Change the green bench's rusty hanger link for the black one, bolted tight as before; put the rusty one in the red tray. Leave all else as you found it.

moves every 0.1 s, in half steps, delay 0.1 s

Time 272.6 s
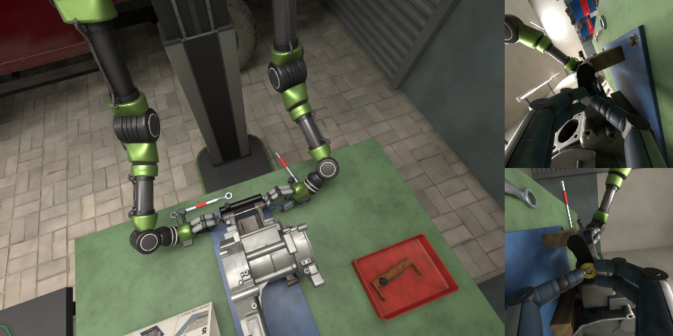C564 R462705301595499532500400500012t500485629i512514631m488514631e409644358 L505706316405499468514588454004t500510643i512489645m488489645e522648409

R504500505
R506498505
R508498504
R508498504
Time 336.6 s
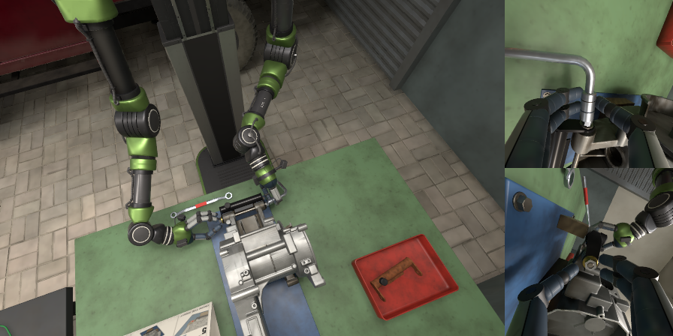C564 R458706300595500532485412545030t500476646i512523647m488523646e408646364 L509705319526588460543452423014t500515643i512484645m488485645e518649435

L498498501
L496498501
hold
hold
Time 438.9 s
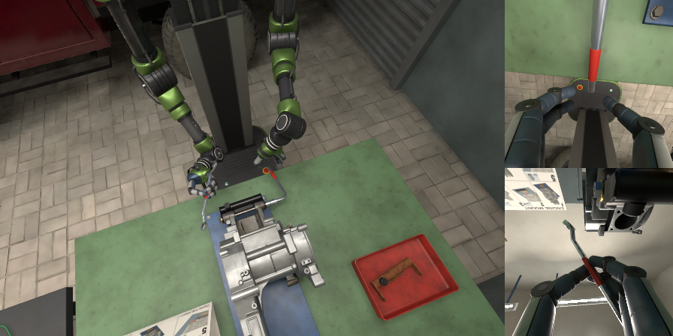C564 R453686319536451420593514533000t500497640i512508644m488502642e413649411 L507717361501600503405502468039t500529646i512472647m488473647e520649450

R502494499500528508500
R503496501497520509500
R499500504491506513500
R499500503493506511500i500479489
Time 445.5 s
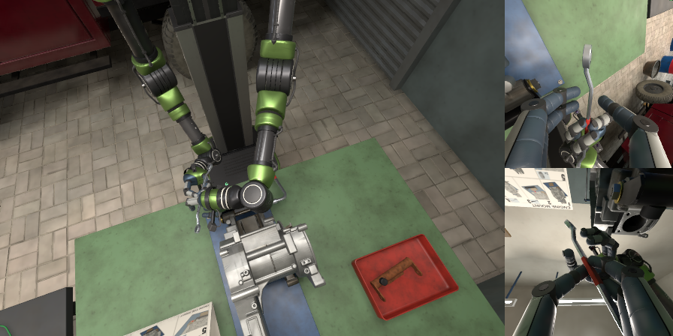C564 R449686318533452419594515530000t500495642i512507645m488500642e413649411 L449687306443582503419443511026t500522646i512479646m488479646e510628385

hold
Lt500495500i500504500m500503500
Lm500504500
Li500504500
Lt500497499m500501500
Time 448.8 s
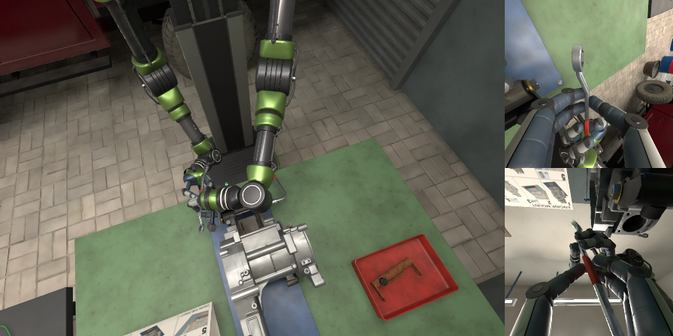C564 R449686318533452419594515530011t500486645i512515646m488513645e413649411 L448687306443582503419443511000t500506642i512491645m488491644e510628385

Rt500491500i500507500m500514501
Ri500507500m500513501
Rt500494500m500510500
hold
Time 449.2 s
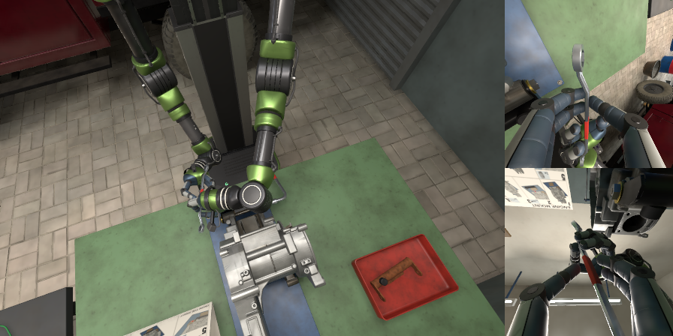C564 R449686318533452419594515530029t500478645i512520647m488527647e413649411 L448687306443582503419443511000t500506642i512491645m488491644e510628385

Rt500492501i500508500m500509499
hold
Rt500494500
Rm500502500
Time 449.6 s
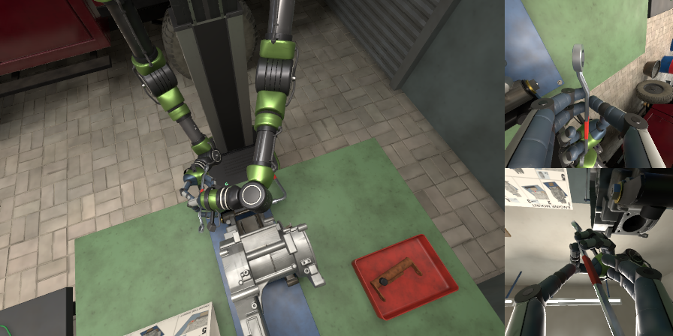C564 R449686318533452419594515530043t500471646i512527647m488535647e413649411 L448687306443582503419443511000t500506642i512491645m488491644e510628385

Rm500499500
Rm500497500
Rm500496500
Rm500495500
Rm500495500
Rm500496500 Lt500481490i500520490
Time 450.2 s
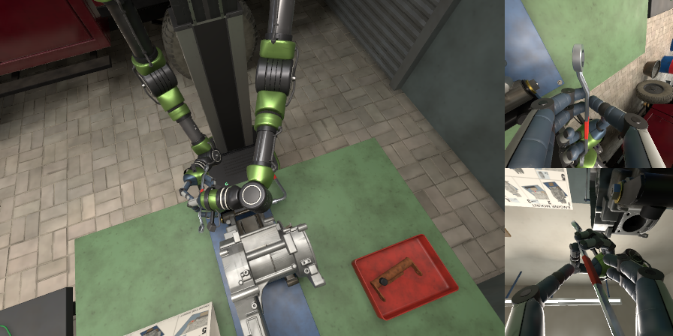C564 R449686318533452419594515530044t500470645i512529647m488533647e413649411 L448687306443582503419443511000t500506642i512491645m488491644e510628385

Rm500497500
Rm500497500
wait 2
R503498501
L501498504
Rm500501500
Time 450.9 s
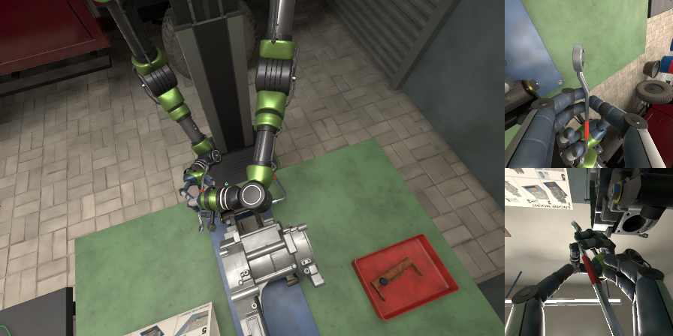C564 R449686318533452419594515530041t500470645i512529647m488527647e413649411 L448687306443582503419443511000t500506642i512491645m488491644e510628385

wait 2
Rm500501500
Rm500501500
hold
Rm500501500
hold
R501500504
R499504504
R499508504
R497510505
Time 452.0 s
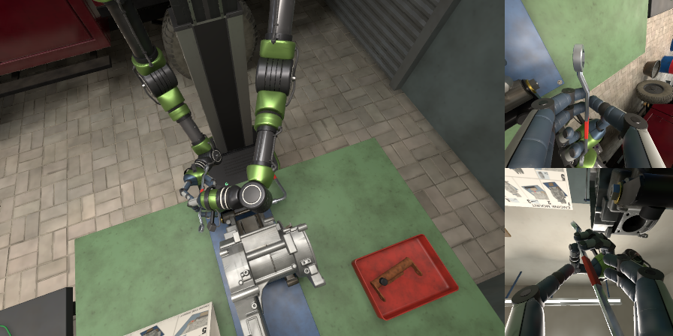C564 R449687318533452419594515530042t500470645i512529647m488529647e413649411 L448687306443582503419443511000t500506642i512491645m488491644e510628385

R497508505
R497506505500498500500 Lt500482490i500520489m500518491
hold
R501498504
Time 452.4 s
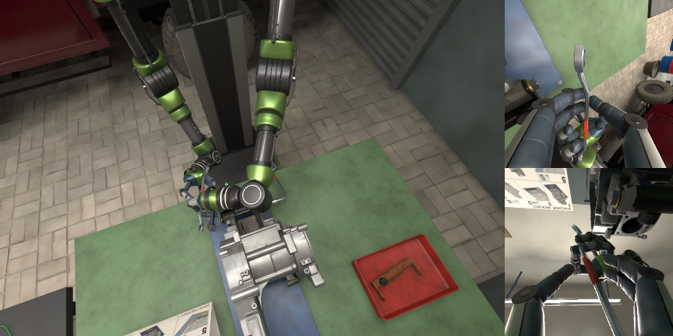C564 R448688318533452419594515530042t500470645i512529647m488529647e414649410 L448687306443582503419443511000t500507642i512491645m488491644e510628385

hold
hold
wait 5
R501504502
R501508502
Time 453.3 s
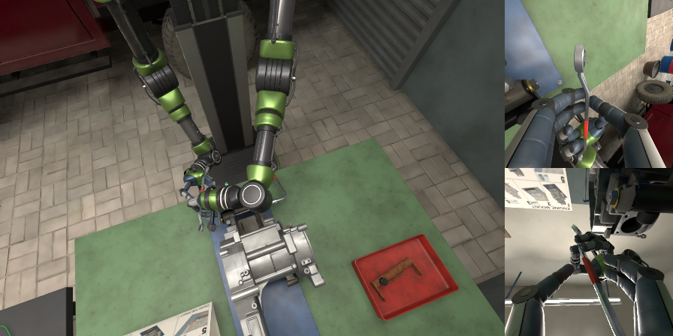C564 R448688318534452419594515531042t500470645i512529647m488529647e414649410 L448687306443582503419443511000t500507642i512491645m488491644e510628385

R501512502
R501512502
R501508502
Lt500482491i500519490m500519490
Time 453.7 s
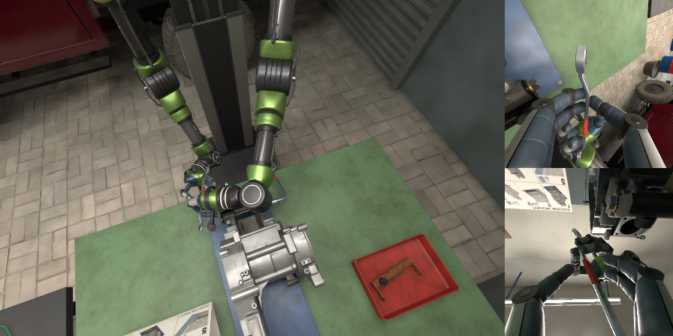C564 R448690318534452419594515531042t500470645i512529647m488529647e416649408 L448687306443582503419443511000t500507642i512492645m488490645e510628385

hold
hold
hold
hold
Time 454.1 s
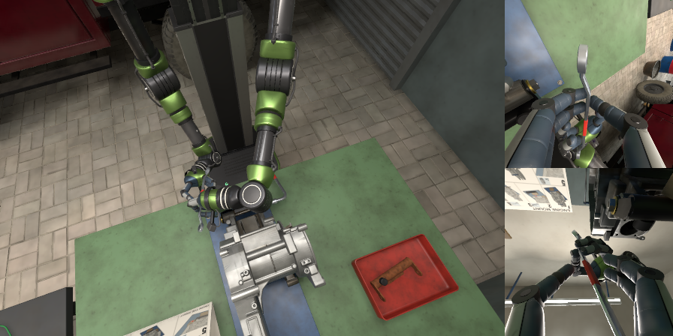C564 R448691318534452419594515531042t500470645i512529647m488529647e416649407 L448687306443582502419443511000t500507643i512492645m488491645e510628385

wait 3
R501496502 L501494502499498496500
R501492502 L501490502500498492500
R501486502 L499484503499496484500
R501480504 L499478503501494477500
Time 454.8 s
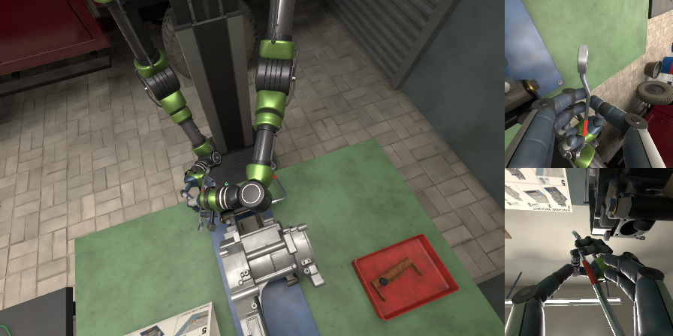C564 R448690318534452419594515531042t500470645i512529647m488529647e416649408 L448687306444583502418444511000t500507643i512492645m488491645e510629386

R501474504 L497472503501492468500
R501468504 L497466503501490462500
R501466502 L497464503500490458500
R501464502 L497464503499490456500
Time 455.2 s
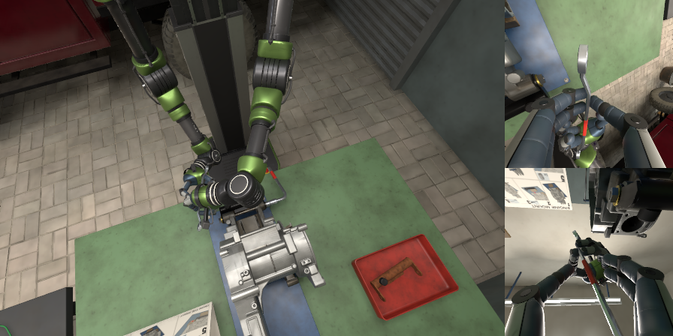C564 R448687318534452419594515531042t500470645i512529647m488529647e413649412 L448683306458591500409458507000t500507643i512492645m488491645e507631388

R501466502 L497464503500490458500
R501466502 L496464501500490458500
R501468504 L498466501499490463500
R501472504 L499470503498490467500
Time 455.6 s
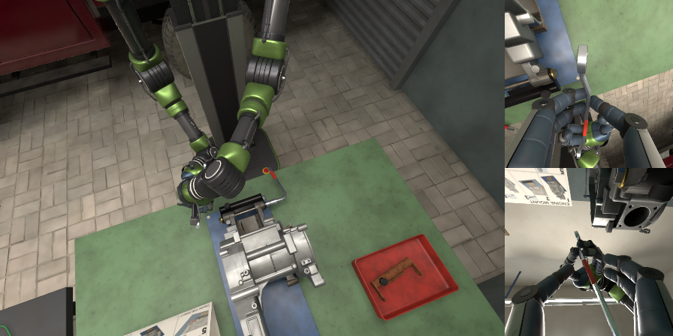C564 R448681318534452419594515531042t500470645i512529647m488529647e410649416 L448678306482598499402482502000t500507643i512492645m488491645e503630389

R501478504 L499476503499492475500
R503484501 L501484502499494482500i500518491m500520489
R503490501 L501490502501498489500
hold
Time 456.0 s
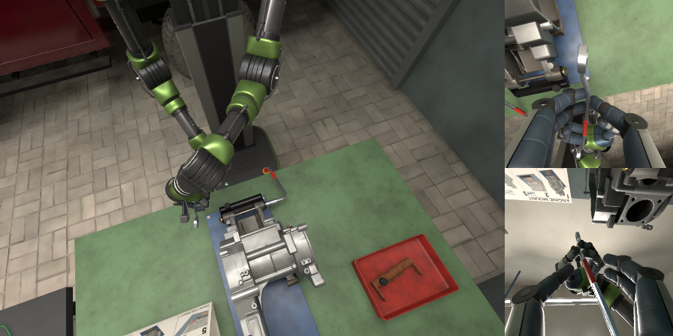C564 R448677318534452419594515531042t500470645i512529647m488529647e407648419 L448674306498600497400498497000t500507643i512492645m488491644e499628388

hold
hold
hold
hold
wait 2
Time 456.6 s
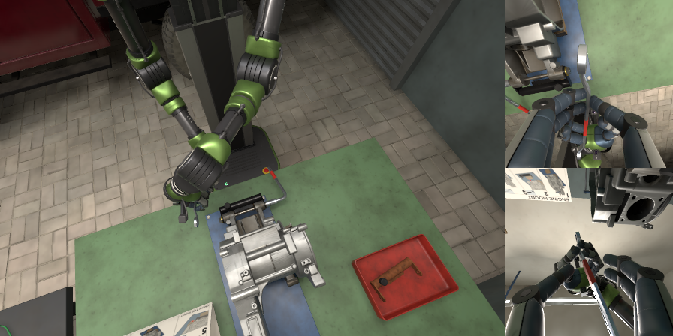C564 R448677318534452419594515531042t500470645i512529647m488529647e407648419 L448674306500600498400500497000t500507643i512492645m488491644e498628387

hold
Rt500503500i500496500m500497500
Rt500505500i500495500m500495500
Ri500495500
Rt500505500i500495500m500495500
Rt500501500i500499500m500499500
Rt500505499i500495499m500496499
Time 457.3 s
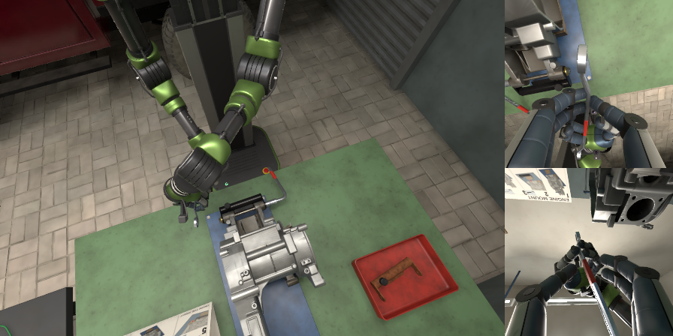C564 R448677318534452419594515531032t500475645i512524647m488524647e407648419 L448674306500600498400500497000t500507643i512492645m488491644e498628387

Rt500501500i500498500m500499500
Rt500507498i500494499m500495499
Rt500504500i500497500m500496500
Rt500503501i500496501
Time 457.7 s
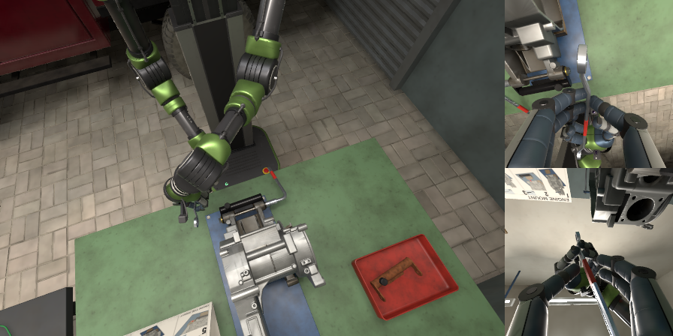C564 R448677318534452419594515531023t500480644i512519646m488521646e407648419 L448674306500600498400500497000t500507643i512492645m488491644e498628387

Rt500502502i500497501m500497501
Rt500503501i500497500m500496501
Rt500503499i500497499m500498500
Rt500501500i500499500m500498500
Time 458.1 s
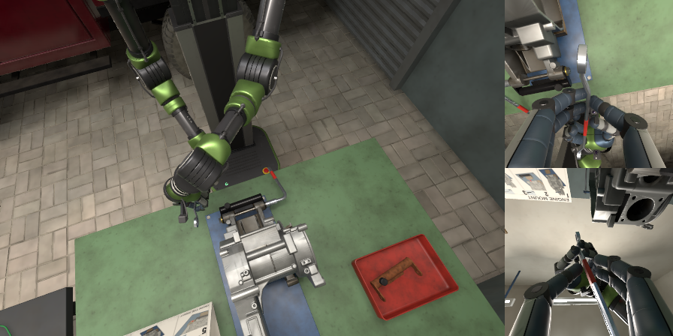C564 R448677318534452419594515531016t500483646i512516647m488517647e407648419 L448674306500600498400500497000t500507643i512492645m488491644e498628387

Rt500504500i500497500m500496500
Rt500502500i500499500m500498500
Rt500507497i500494498m500494498
Rt500502499i500499499m500498499
Rt500507497i500495498m500495498
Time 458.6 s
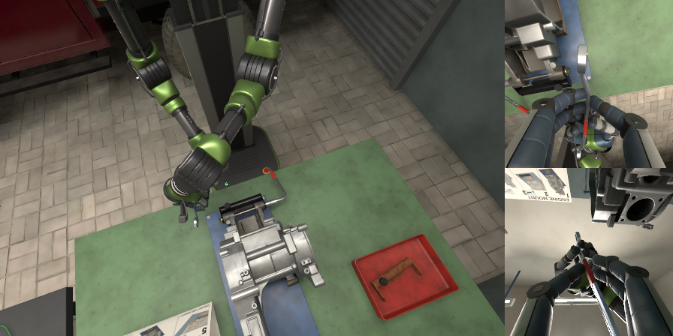C564 R448677318534452419594515531009t500487645i512513646m488513646e407648419 L448674306500600498400500497000t500507643i512492645m488491644e498628387

Rt500511496i500493498m500493498
Rt500509496i500494498m500494498
Rt500507497
Rt500508497i500497499m500495498 Li500517491m500521488
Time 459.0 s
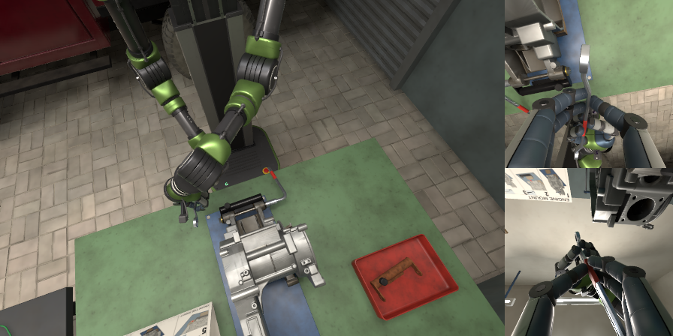C564 R448677318534452419594515530000t500491643i512507644m488508645e407648419 L448674306500600498400500497000t500507643i512492645m488490644e498628387

Rt500509496i500496498m500494497
hold
R503498503500500500500t500510495i500495498m500493497
hold
hold
Rt500510496
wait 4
R504494505497500499500 L501494504504500501500
R506490506495502497500 L502492506508500500500
R507486508495504497500 L504492505513500500500
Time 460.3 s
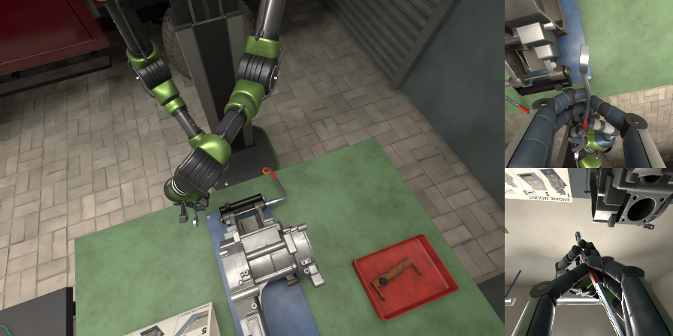C564 R448677318533451419594515530000t500492643i512506644m488508645e407648419 L448674306500600498400500497000t500507643i512492645m488491644e498628387

R509486510495504497500 L504492505513500500500
R507484510494504495500 L504492507513500500500i500516492
R509484510492502496500 L504492507513498500500
R507482510492504496500 L504492507515498500500
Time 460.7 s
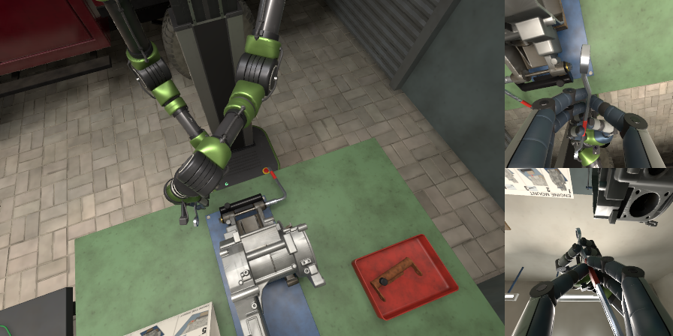C564 R449675319530449420595514527000t500492643i512506644m488508645e407648418 L449673307500600505400500497000t500507643i512492645m488490644e498625385

R509482510493504498500m500492497 L504494507515500500500
R509482508493504498500 L504492507515500500500
R509482508493504498500 L504492507515500500500
R507482508492504496500 L505494509515500500500
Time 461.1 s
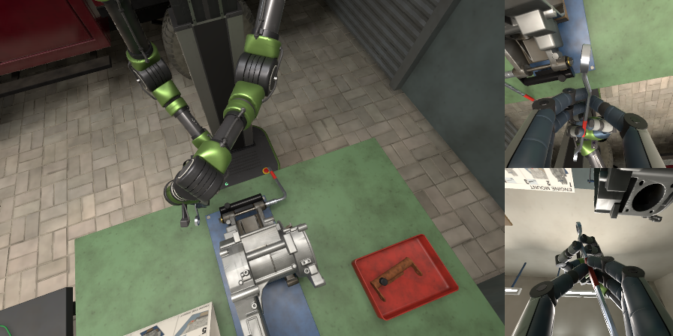C564 R450673320528446421596513525000t500492643i512506644m488508645e408648417 L450672308501599513400501498000t500507643i512492645m488490644e497623382

R507482510492504496500 L505494509515500502500
R509482510491504497500 L505494511515500502500
R509482508491504499500 L505496511513498500500
R506486506 L505498509508498500500
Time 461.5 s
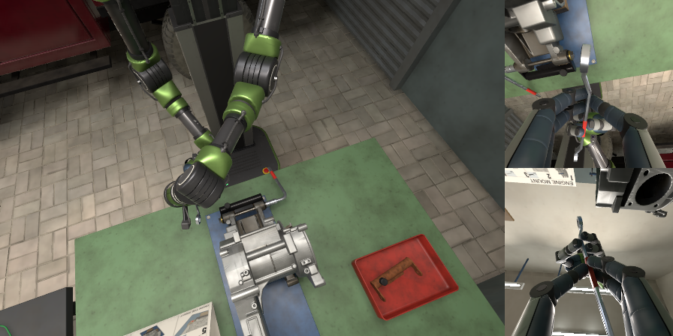C564 R450671321525443422597512522000t500492643i512506644m488508646e408648416 L450671309500598521400501498000t500507643i512492645m488490644e497620379

Ri500495499m500491495
hold
hold
hold
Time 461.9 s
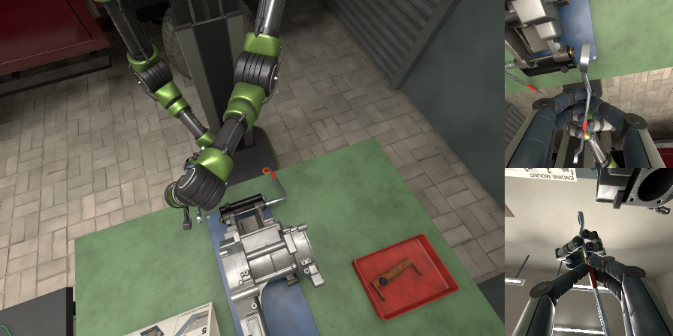C564 R451669322523441423597512520000t500492643i512507644m488508645e408648415 L451670309500597525400501497000t500507643i512492645m488490644e497619378

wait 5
R506492505497502499500 L500500506504500501500
R506486506496504499500 L502498508510500499500
R509482508493504498500 L504496511513500500500
R506482506493504498500 L505496511515500500500
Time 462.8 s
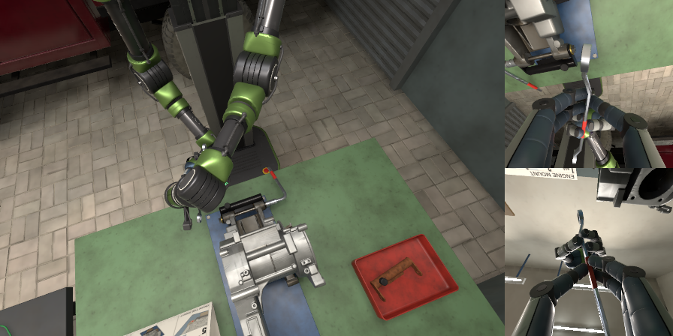C564 R451668322522440423597512519000t500492643i512508644m488508645e409649415 L451670310500596528400501498000t500507643i512492645m488490644e497618377

R509482508493504498500 L504496513515500500500
R507482508493506498500 L504496513515500500500
R507482508491506499500 L504496513515500500500
R506480506492506500500t500509496i500492497m500490495 L504496513513500500500
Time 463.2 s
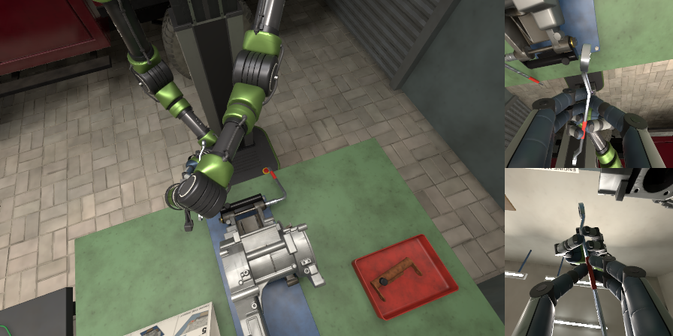C564 R452666323519438424598511516000t500492643i512509645m488508645e409649414 L452669311500593536400501498000t500507643i512492645m488490644e497615374

R508480506492506500500 L504496513513500500500
R508480506494506500500 L505496515515500500500
R506480506494506500500 L505494515515500500500
R506482506494504500500 L505494515515500500500
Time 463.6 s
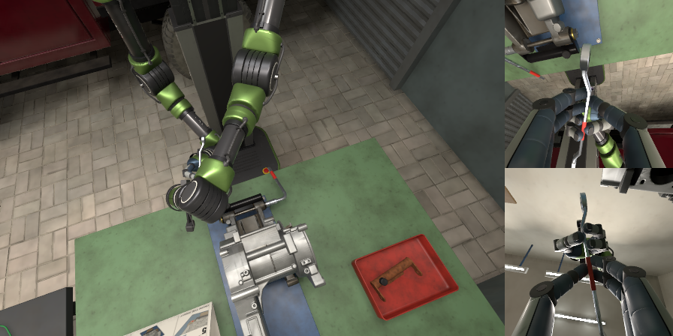C564 R453663324517435426599512512000t500492643i512509645m488508645e410649413 L452668313500590543400501499000t500507643i512492645m488490644e497612372

R507482508494504500500i500490496m500491496 L505494515515500500500
R507484508494504500500 L505494515512498498500
R506486505 L504496513508498500500
hold
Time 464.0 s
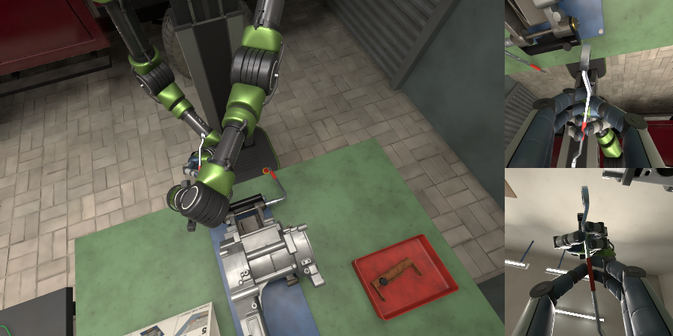C564 R453661325515433428599512509000t500492643i512509645m488508645e410649413 L453666315500587550400501499000t500507643i512492645m488490644e497609370

R503494501498502501500 L502502508502500499500
hold
hold
hold
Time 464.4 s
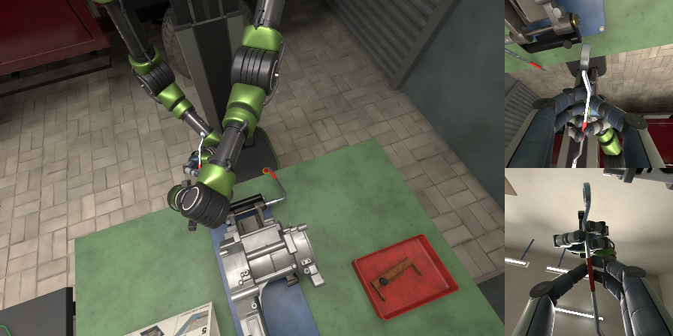C564 R453660326514432428599512509000t500493643i512508645m488504644e411649413 L453666315501586551400501499000t500507643i512492645m488490644e497609369

Rt500508497i500494498m500497499 Lm500522488
R501502504m500496499 Lt500482488i500512494m500513495
Rt500495504i500504503m500504503
Rt500498504i500500503m500501503 Lt500507505i500494505m500489506
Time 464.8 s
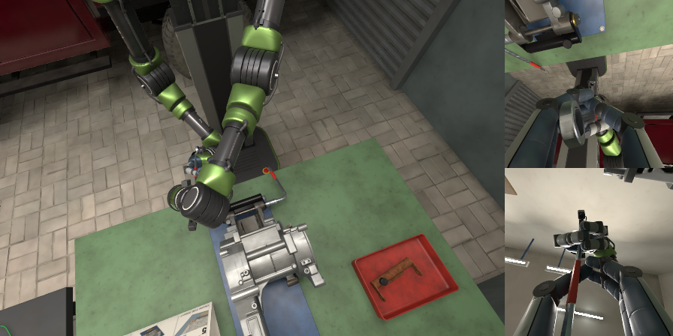C564 R453661325514432428599512508000t500497642i512504644m488504644e411649412 L453667315501586551400502499000t500501641i512498642m488498641e497609369

Ri500499502m500500502 Lt500505505i500497504
R503498501t500503499i500498499m500498499 Lt500503504i500499503
R502498499500498500500t500510495i500492496m500492497 L501498502499500503500t500495497i500504498m500505499
Rt500513493i500489495m500489495 Lt500484490i500512493m500516494
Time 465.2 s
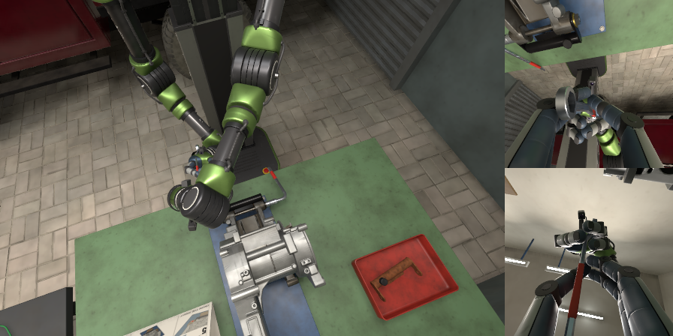C564 R453661325514432428599512508000t500495645i512505646m488505646e411649412 L453667315501586551400502498000t500506645i512495647m488489646e497609369

Rt500507497i500493498m500494498 Lt500476483i500519488m500522489
Rt500501500i500499500m500499500 Lt500479486i500517490
Li500517491m500516491
Rt500501500m500499500
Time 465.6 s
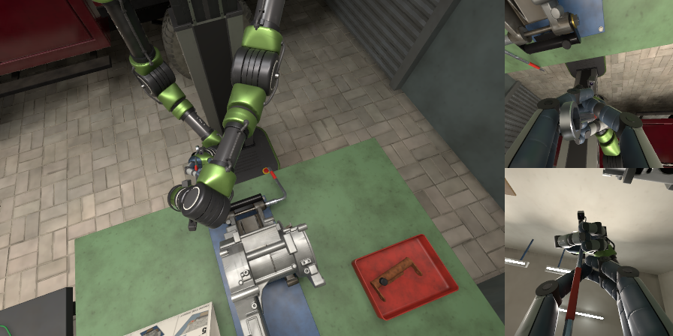C564 R453661325515432428599512509000t500496645i512504646m488504646e411649412 L453667315500586550400501499000t500499640i512498644m488497644e497609370

hold
Lm500515492
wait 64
R501496504499498498500
R502492506501496497500
R502486508502492493500
R503480510503490491500
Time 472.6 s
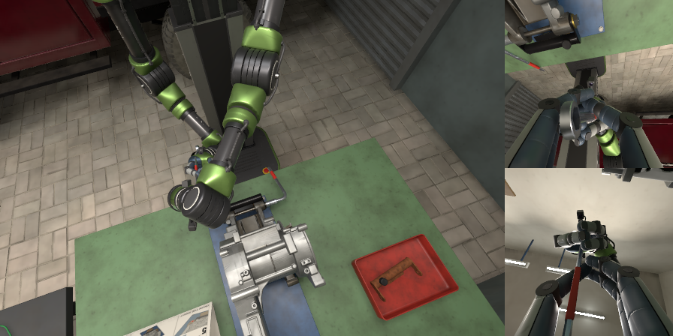C564 R454660325515432429599511510000t500495645i512504646m488504646e411649412 L453667315500586550400501499000t500499640i512499644m488497644e497609370

R501476510504486484500
R499472511504484480500
R497470509506484473500
R494468508508488470500
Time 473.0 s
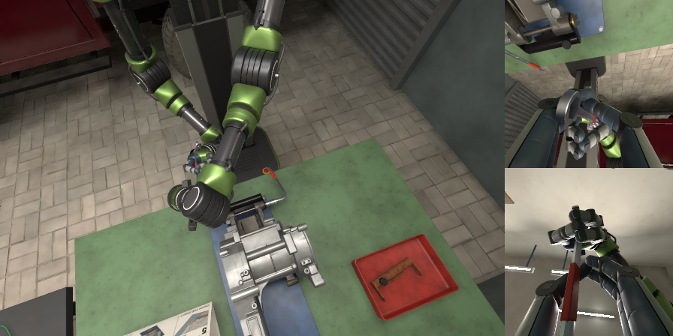C564 R453657327514432428598501518000t500495645i512504646m488504646e407648415 L453667315500586550400501499000t500499640i512499644m488497644e497609370

R492470507506490467500
R491470505506494467500
R489474504506496465500
R489478504508498466500
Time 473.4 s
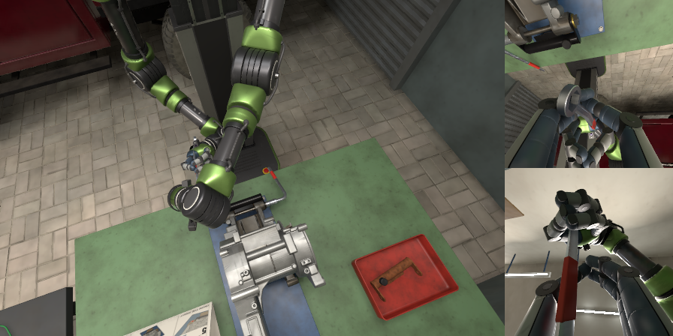C564 R452652327505433426596482523000t500495645i512504646m488504646e403648417 L453667315500586550400501498000t500499640i512499644m488497643e497609370

R487484504506498467500
R487488504506500471500
R489492504503500476500
R492494502503502482500
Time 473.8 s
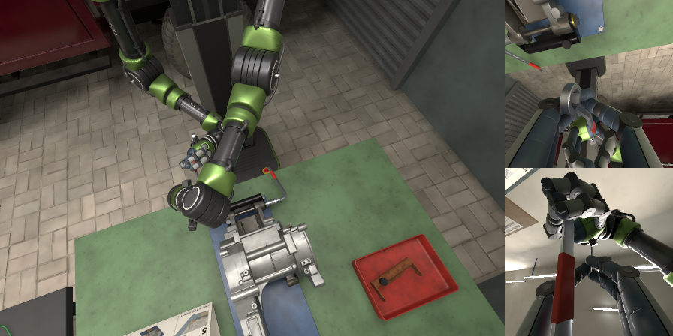C564 R449649327494436424590464523000t500495645i512504646m488504646e401647418 L453667315500586550400501498000t500499640i512499644m488497643e497609370

hold
hold
hold
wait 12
B502496500
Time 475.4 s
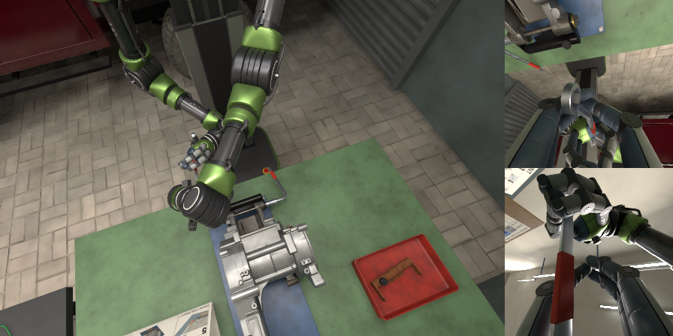C564 R448649327489437423588458522000t500495645i512504646m488504646e401647417 L453667315500586550400501498000t500499640i512499644m488497643e497609370

B506487500
B512475500
B518463501
B522454501
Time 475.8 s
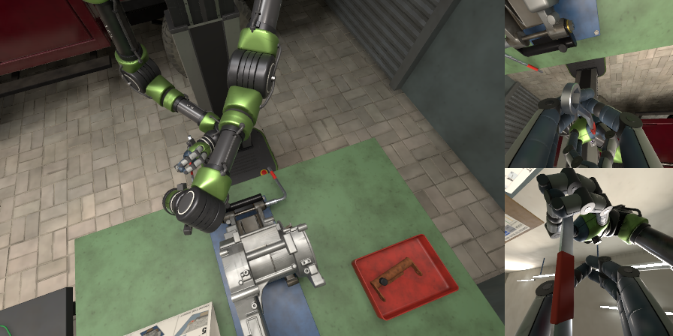C564 R444648323489436423588459522000t500495645i512504646m488504646e397647414 L449666311499587550400500498000t500499640i512499644m488497643e493609366

B525446500
B528442500
B529439501
B529439501
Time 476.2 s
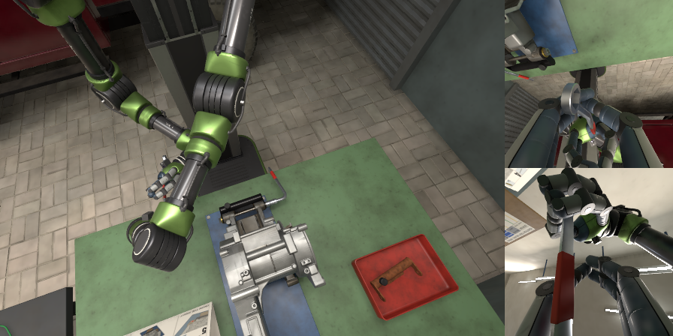C564 R425649305489437423588458522000t500495645i512504646m488504646e381647397 L430667293500586550400501498000t500499640i512499644m488497643e476609350

B528442501
B526447500
B522453500
B518462500
